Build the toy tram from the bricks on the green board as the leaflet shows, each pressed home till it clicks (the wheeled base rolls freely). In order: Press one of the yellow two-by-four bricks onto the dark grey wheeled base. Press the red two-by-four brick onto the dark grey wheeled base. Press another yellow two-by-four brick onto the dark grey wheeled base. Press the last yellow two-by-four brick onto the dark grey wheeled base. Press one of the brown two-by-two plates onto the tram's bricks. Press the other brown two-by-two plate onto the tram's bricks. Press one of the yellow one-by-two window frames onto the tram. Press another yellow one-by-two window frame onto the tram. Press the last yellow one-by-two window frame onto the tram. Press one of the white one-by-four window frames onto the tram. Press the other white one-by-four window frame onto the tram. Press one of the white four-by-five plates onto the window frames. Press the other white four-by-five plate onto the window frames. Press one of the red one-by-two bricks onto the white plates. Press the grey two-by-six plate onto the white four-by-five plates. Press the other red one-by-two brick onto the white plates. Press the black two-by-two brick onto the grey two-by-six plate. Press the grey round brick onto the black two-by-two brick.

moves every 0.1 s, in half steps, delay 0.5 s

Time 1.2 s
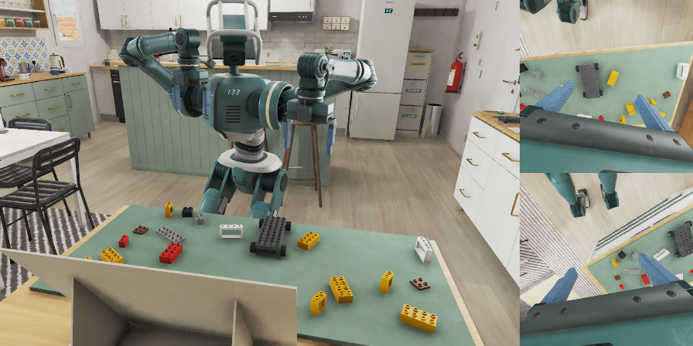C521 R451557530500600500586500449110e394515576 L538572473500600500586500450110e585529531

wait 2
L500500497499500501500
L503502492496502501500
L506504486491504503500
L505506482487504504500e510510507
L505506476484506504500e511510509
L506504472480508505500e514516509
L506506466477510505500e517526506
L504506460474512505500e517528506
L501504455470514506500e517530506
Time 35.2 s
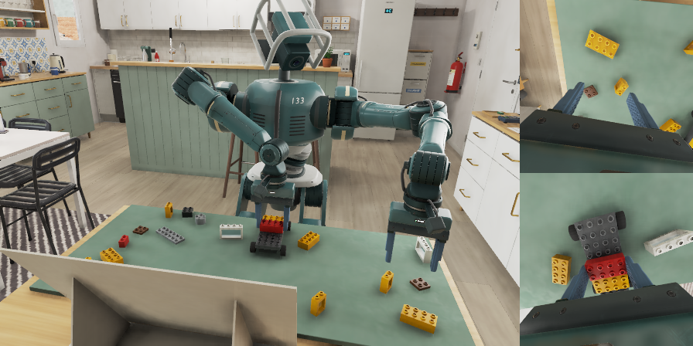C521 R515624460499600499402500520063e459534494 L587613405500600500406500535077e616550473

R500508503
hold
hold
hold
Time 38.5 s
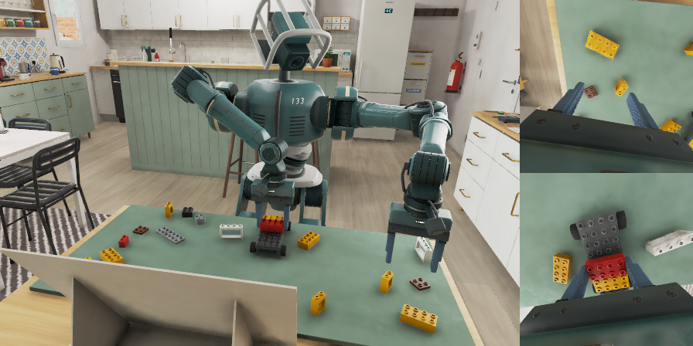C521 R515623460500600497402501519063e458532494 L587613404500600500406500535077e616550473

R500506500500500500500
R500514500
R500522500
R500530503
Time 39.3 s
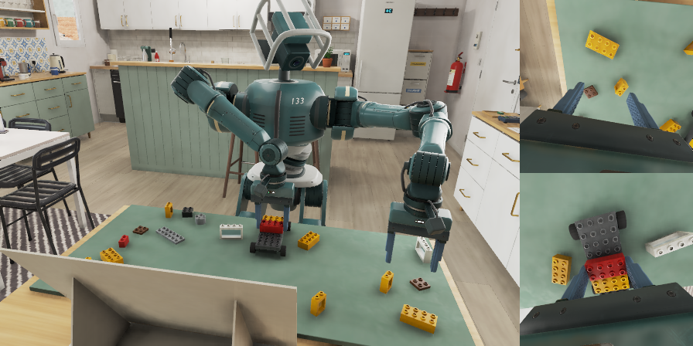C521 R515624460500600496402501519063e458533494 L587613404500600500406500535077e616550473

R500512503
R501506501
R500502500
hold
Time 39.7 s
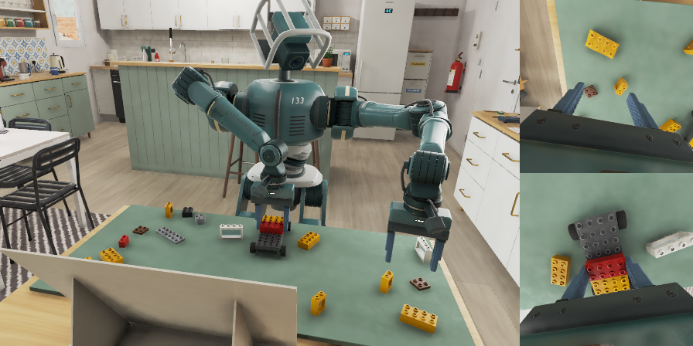C521 R515625460500600496402500519063e459533494 L587613405500600500406500535077e616550473

hold
hold
R501502501501500499512
hold
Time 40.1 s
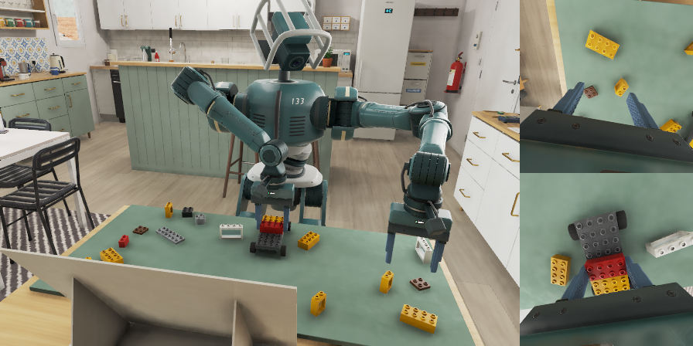C521 R515625460500600496402500519063e459533494 L587613404500600500406500535077e616550473

R500500500
hold
R500494500
R500488500
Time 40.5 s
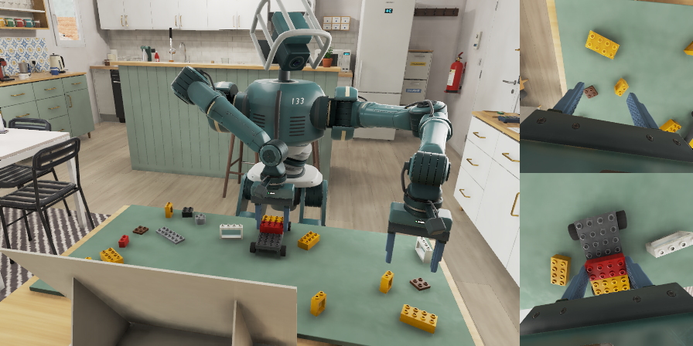C521 R515625460500600496402500519063e459533494 L587613404500600500406500535077e616550473

R500476500
R499462499
R489458497
R470462492500502500500
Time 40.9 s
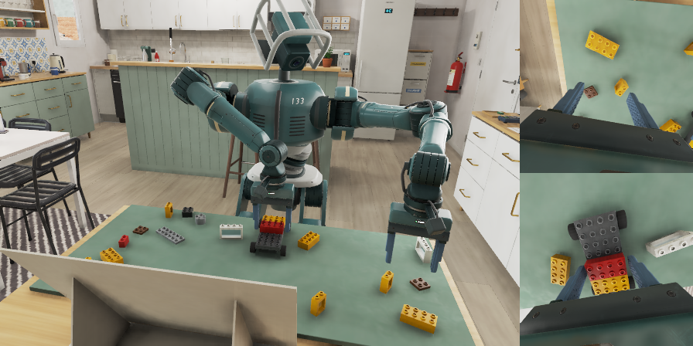C521 R515625460500600497402501519075e458533494 L587613404500600500406500535077e616550473

R449472488500504500503
R427482481500508500500
R411492477501512501500
R400498474501516501500
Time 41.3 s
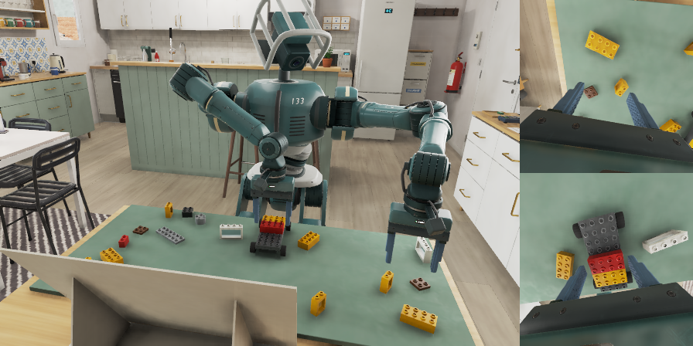C521 R515618460500600497402501519075e457531495 L587613404500600500406500535077e616550473

R397502474500520500500e443502524
R397502474501520499500e446504524
R397502474503520500500e447512523
R397502474501520501500e443528521
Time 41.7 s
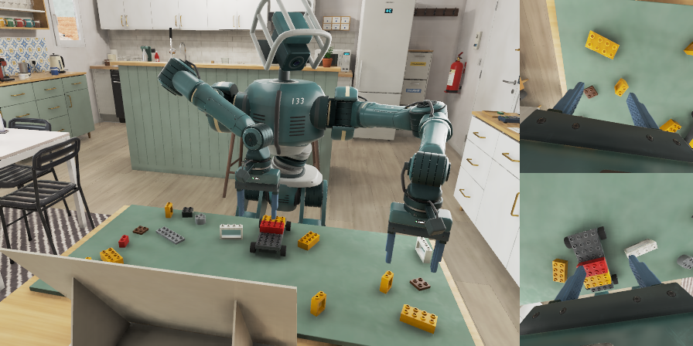C521 R502613457500600497403501523078e449528499 L587613404500600500406500535077e616550473

R396504472500522500500e446532521
R397502474500520500500e456526520
R396502475501520501500e457534519
R397502474501520501500
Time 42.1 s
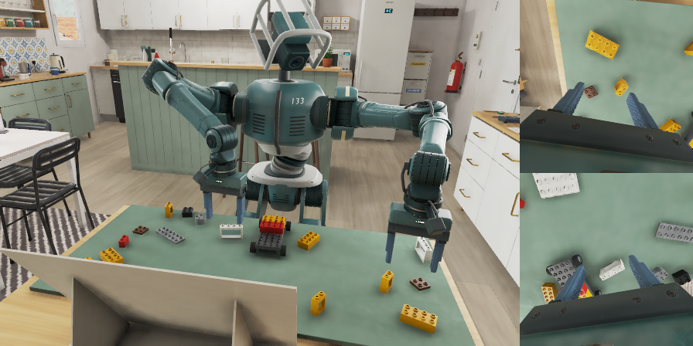C521 R480613451501600498407501537078e436529503 L587613404500600500406500535077e616550473

R395504474501522501500
R397504474500522500500
R397504474500520500500
R397506474501518501500
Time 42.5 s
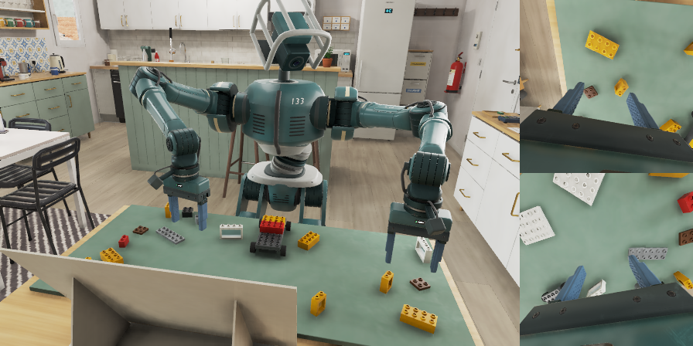C521 R458613445500600499414501550078e425534508 L587613404500600500406500535077e616550473

R404510475500514503500
R418518478500510503500
R438526484
R465534489500502500500
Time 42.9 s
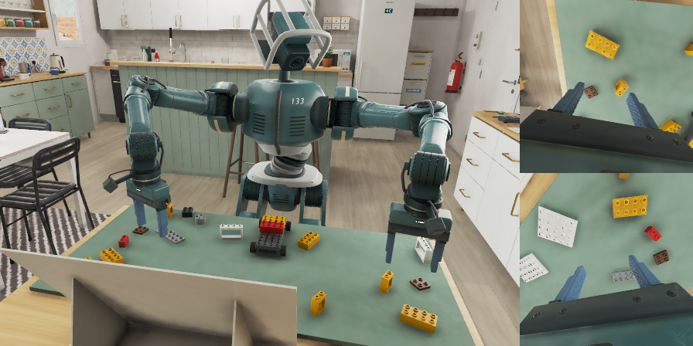C521 R436614440501600499423501563078e419541510 L587613404500600500406500535077e616550473

R483534494
R494528497
R499518499499500501500
hold
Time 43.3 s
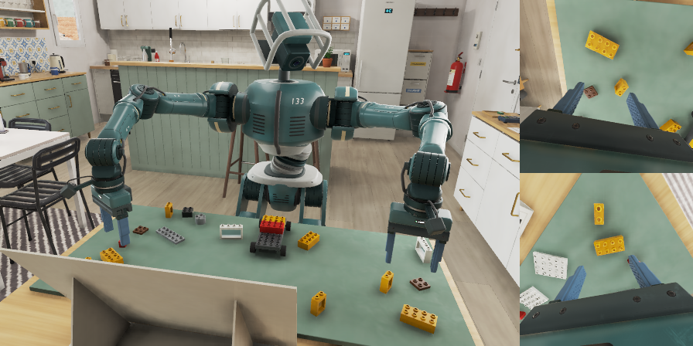C521 R417617435500600500429500571078e419547509 L587613404500600500406500535077e616550473

R500502500
hold
hold
hold
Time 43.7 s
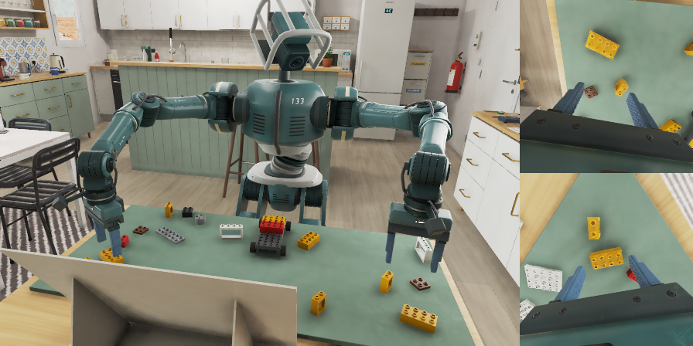C521 R413624434500600500429500571078e420552507 L587613404500600500406500535077e616550473

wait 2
R501504501
R501510501
R501518504500502500500
R501524504
R501528501
R500528500
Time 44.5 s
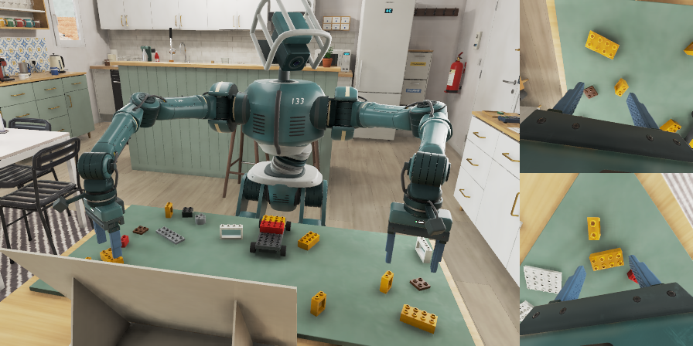C521 R413624434500600500430500571078e420553507 L587613404500600500406500535077e616550473

R500522500
R500514500
hold
hold
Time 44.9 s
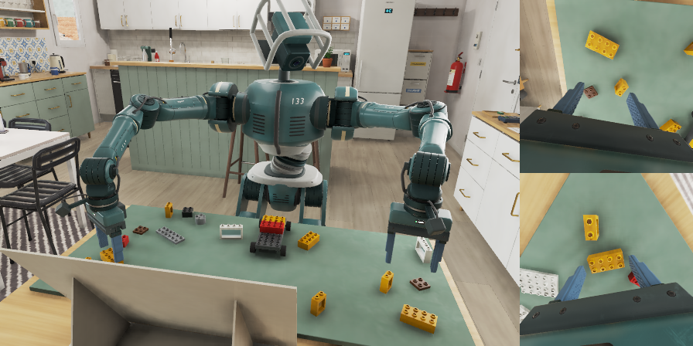C521 R414628435500600500430500572078e419554507 L587613404500600500406500535077e616550473

R500500500500500500474
hold
hold
hold
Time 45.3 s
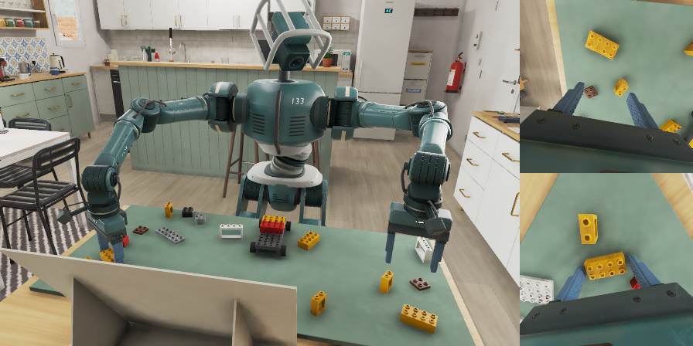C521 R413632435500600500430500572078e420557506 L587613404500600500406500535077e616550473

hold
hold
hold
hold
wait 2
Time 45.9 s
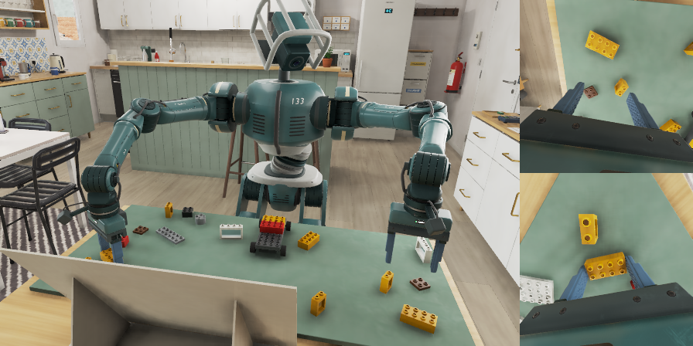C521 R413632435500600500430500572063e420557506 L587613404500600500406500535077e616550473

R500492500
R503482500
R514470503
R530462505500498500500
R555462508500494500500
R578466512501492499500e504460504
R594472515501486499500
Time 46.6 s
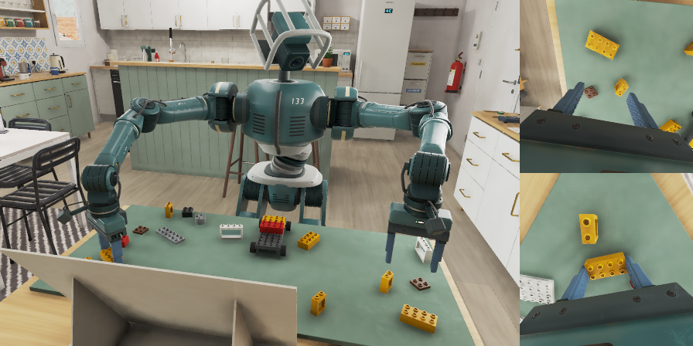C521 R413631435500600500430500572062e420556506 L587613404500600500406500535077e616550473

R600478518500482500500
R603482518500480500500
R604482517501478499500
R604482517501478499500
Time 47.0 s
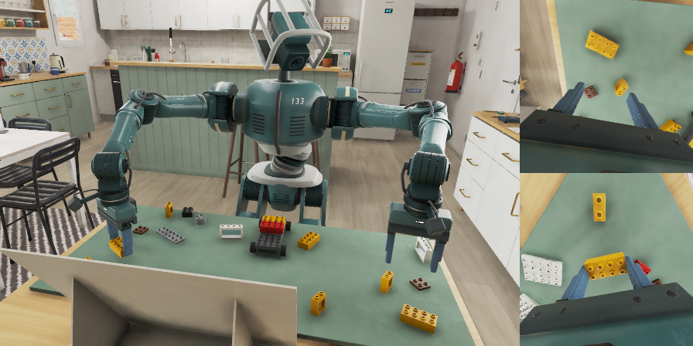C521 R422624436500600500428500570062e419551508 L587613404500600500406500535077e616550473

R603482518501478499500
R604482517500478497500
R604482517500478500500e541478480
R604482517500478500500e549474478
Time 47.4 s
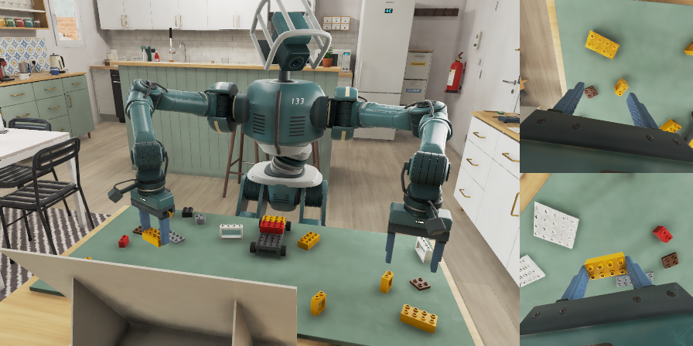C521 R444619440499600500420500559062e421543508 L587613404500600500406500535077e616550473

R603482518500480500500e550482477
R606482518500480497500e550488477
R603484518501480499500
R601486516500480500500
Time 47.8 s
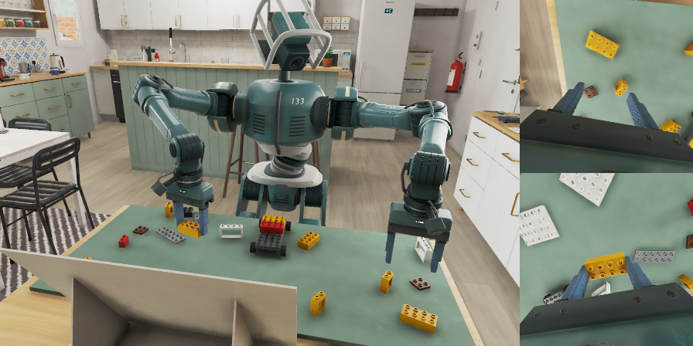C521 R466615443500600500411500545062e427539504 L587613404500600500406500535077e616550473

R600490515500482500500
R587498513500488500500
R570508513500494497500
R546522508
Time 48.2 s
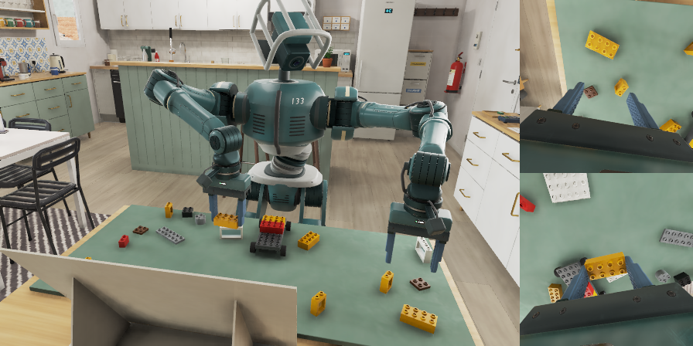C521 R488611447500600500405500531062e438535500 L587613404500600500406500535077e616550473

R525530503500498500500
R510530502
R503522500
R500512500
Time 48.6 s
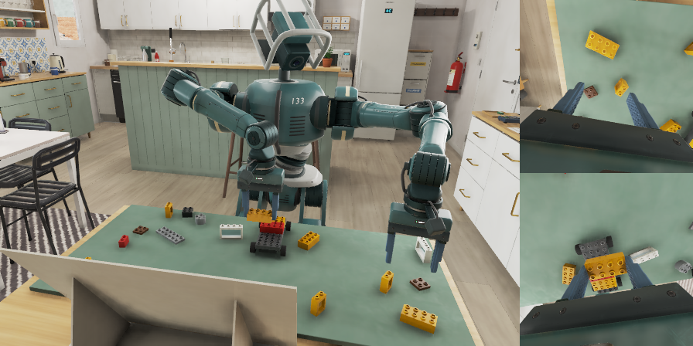C521 R508610450499600500402499520062e451534495 L587613404500600500406500535077e616550473

hold
hold
hold
hold
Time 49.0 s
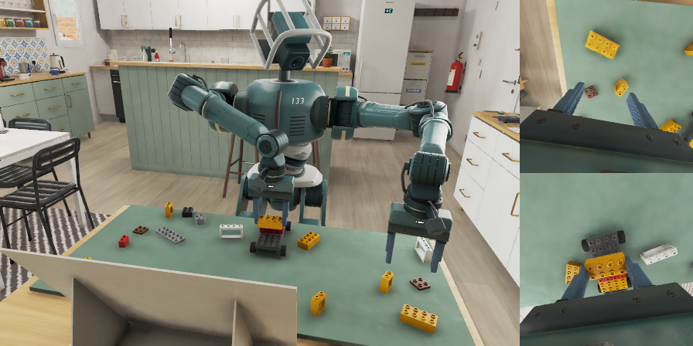C521 R513616451500600500402500519062e456537493 L587613404500600500406500535077e616550473

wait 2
R500500503
R500502503
R500502503497500500500
R500504503
R500508503
R500516500
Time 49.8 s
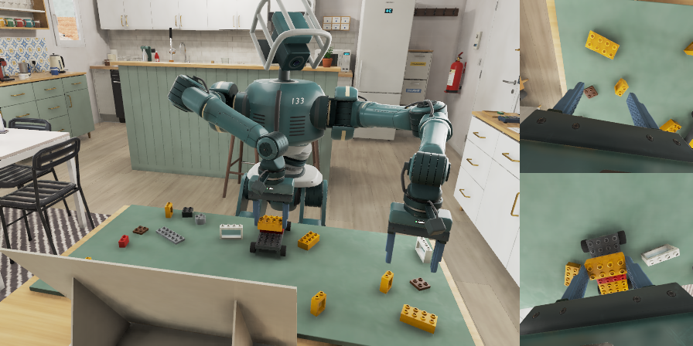C521 R513617451500600500402500519062e456538493 L587613404500600500406500535077e616550473

R500520500
R500522500
R500518500
R500512500
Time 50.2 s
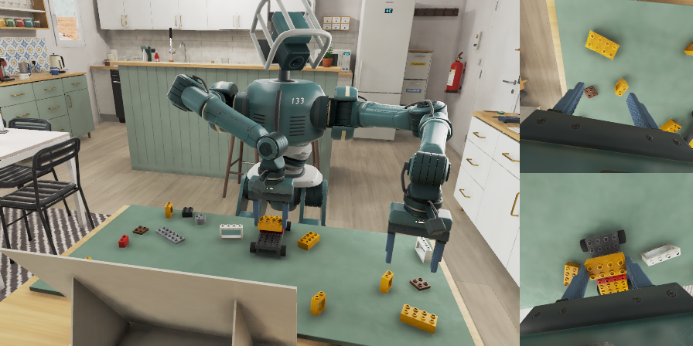C521 R513617452500600499402500519062e456538493 L587613404500600500406500535077e616550473

R500506503
R500504506
R498504504
R500504503
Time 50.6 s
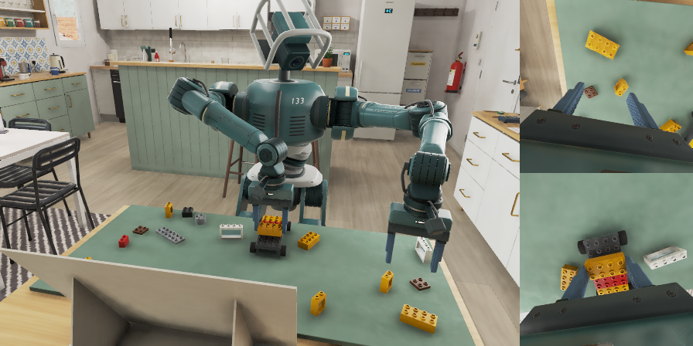C521 R513622452500600499402500519062e456540492 L587613404500600500406500535077e616550473

R503504500500498500500
R504504499500496500500
R501504499500500500500
R499504501500504500500
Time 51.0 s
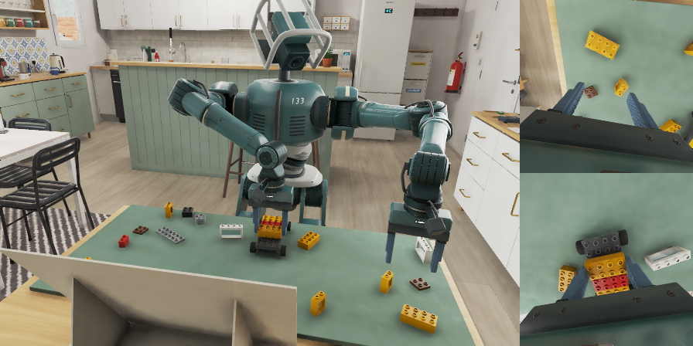C521 R513623452500600499402500519062e456541492 L587613404500600500406500535077e616550473

R499504501500502500500
R500506500500500500500
R500512500
R500520500
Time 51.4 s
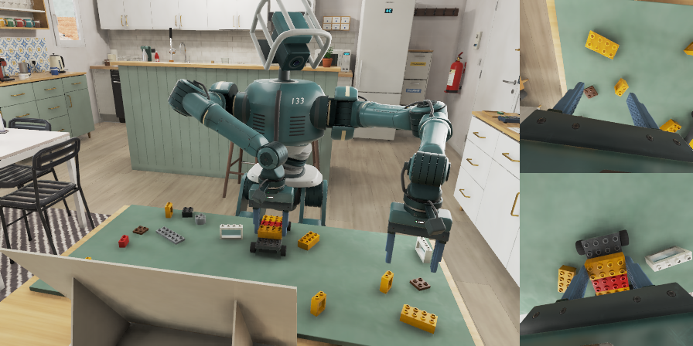C521 R513623452499600499402500518062e456541492 L587613404500600500406500535077e616550473

R500528500
R500534503
R500530503503500500500
R500528503
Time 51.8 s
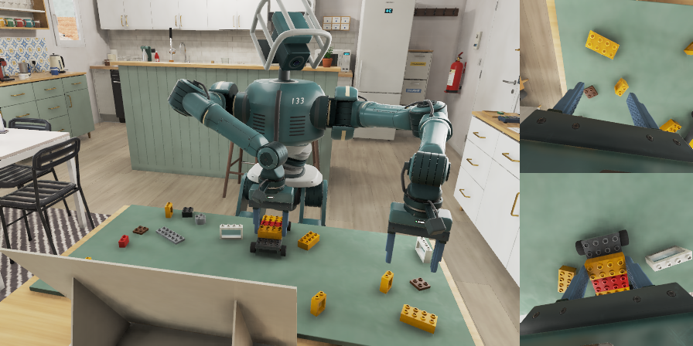C521 R513624452499600499402500519062e456541492 L587613404500600500406500535077e616550473

R500520503
R500512503
R500506503
R500502503
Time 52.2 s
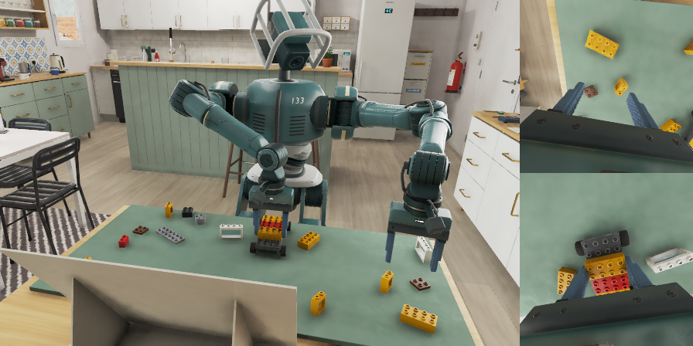C521 R513624452499600498402500519062e456542492 L587613404500600500406500535077e616550473

R500500500
hold
hold
hold
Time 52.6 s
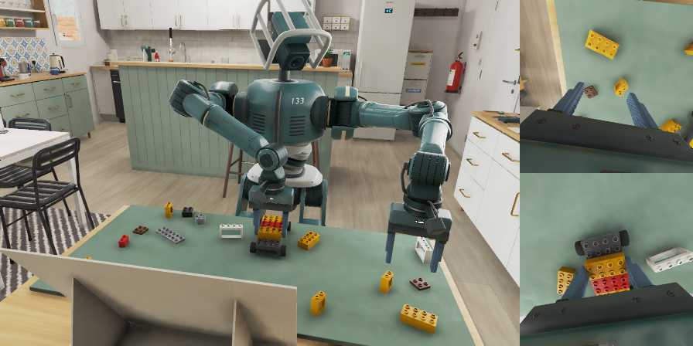C521 R513624452499600499402500519062e456542492 L587613404500600500406500535077e616550473

hold
hold
R500500500500500500512
hold
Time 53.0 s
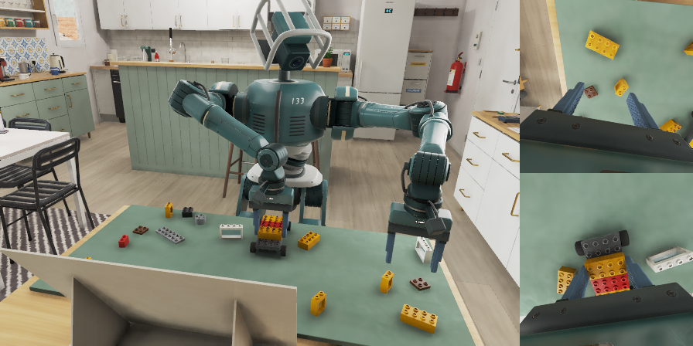C521 R513624452499600499402500519062e456542492 L587613404500600500406500535077e616550473

hold
R500502500
R500498500
R500488500
R500476500
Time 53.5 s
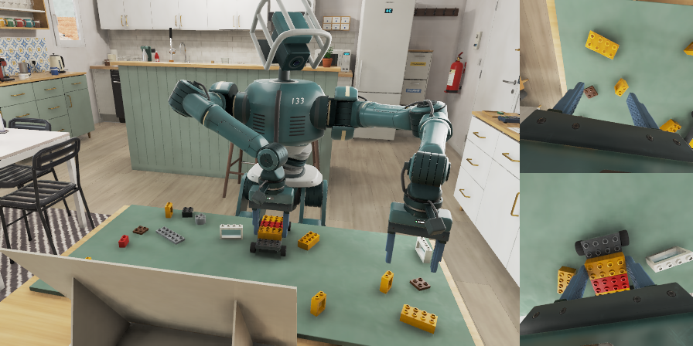C521 R513624452499600499402500519070e456541492 L587613404500600500406500535077e616550473

R497464500
R490458501500496500500
R476462501500490500500
R460472502500478500460
R448482503500464500460e456488517
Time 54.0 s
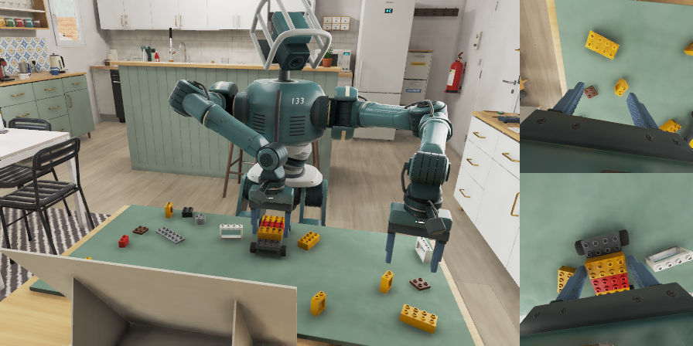C521 R513623452499600499402500519074e456541492 L587613404500600500406500535077e616550473

R438488504501450501460
R432494504501440501500
R428498505500434500460
R428500505500432500465
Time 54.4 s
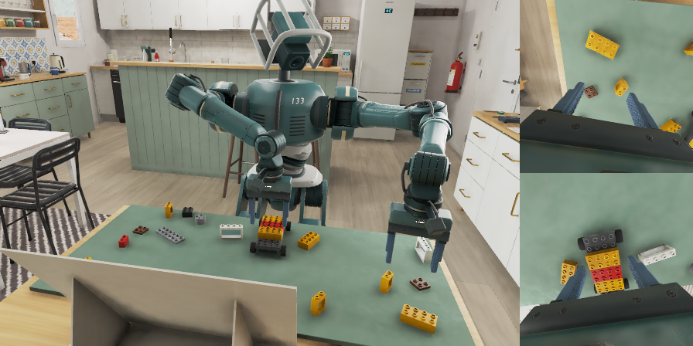C521 R511615453499600499401500515074e453537494 L587613404500600500406500535077e616550473

R429500507501432501500
R428500505501432501500
R428502505500430500500
R428502505500430500500
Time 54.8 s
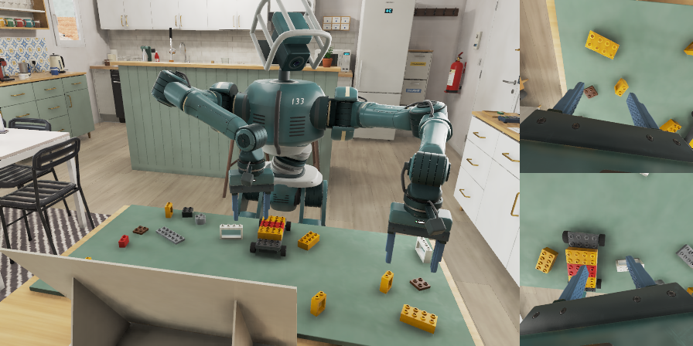C521 R498612453499600499402499481064e442536498 L587613404500600500406500535077e616550473

R429500504501434501500e458506532
R432500504501440501500 Le497492500
R438500504500450500500
R443502504500464500500
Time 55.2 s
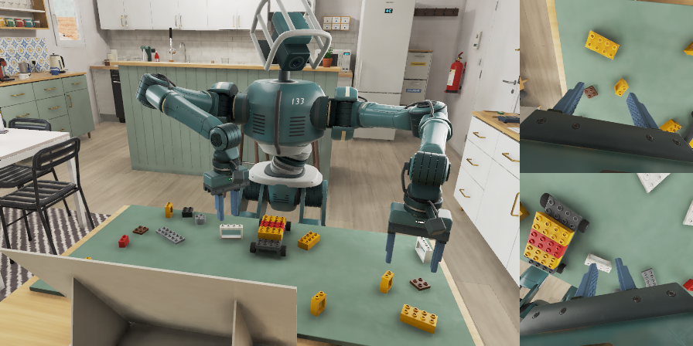C521 R483612455500600499423499436029e429539503 L587613404500600500406500535077e616550473

R450502503501478501500
R466500502501490501500
R479500501
hold
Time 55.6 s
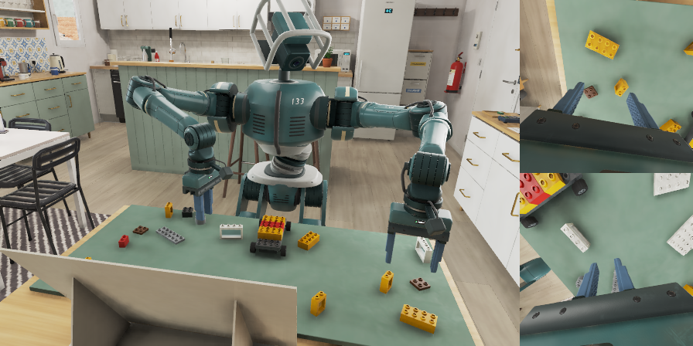C521 R467612456500600500462500407029e419541510 L587613404500600500406500535077e616550473

hold
hold
B500500496
B500500483
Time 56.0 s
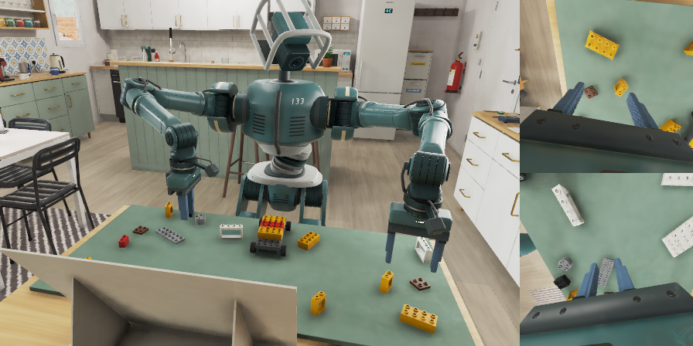C521 R457613456500600500480500402029e414543515 L587613404500600500406500535077e615549473

B500499464
B500499450
B500499446
B500500451
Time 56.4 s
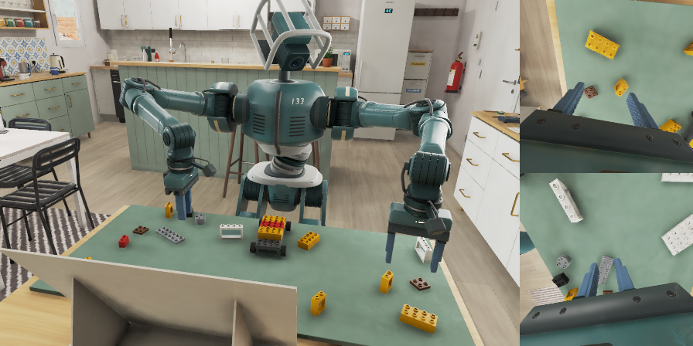C521 R456613456500600500480500402029e413543516 L587613404500600500406500535077e615549473

B500500465
B500500484
hold
hold
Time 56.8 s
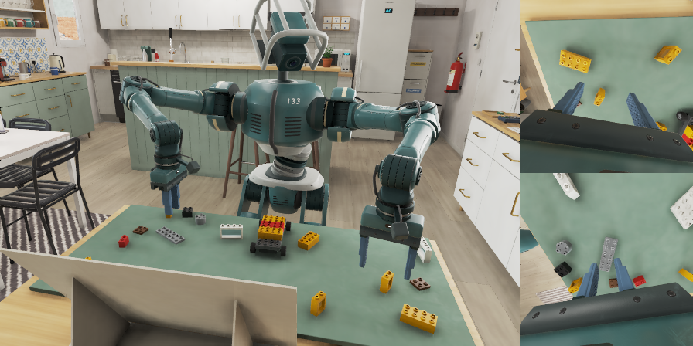C521 R444613465500600500469500405029e409543526 L567613399500600500411500545077e606549465

hold
hold
L501492499
L507486499
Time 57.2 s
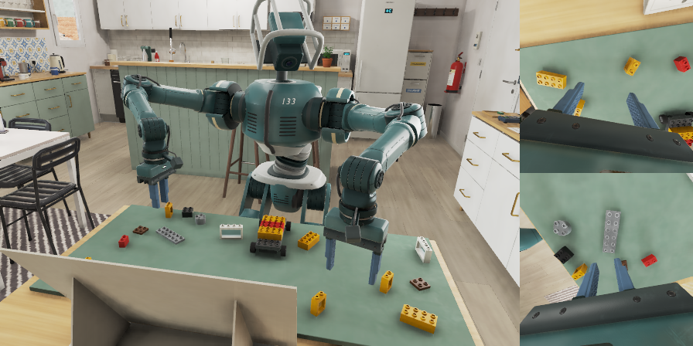C521 R435613473500600500461500408029e405543540 L553613396500600500415500553077e595549457

L520480495
L536482488
L557492481
L574506476
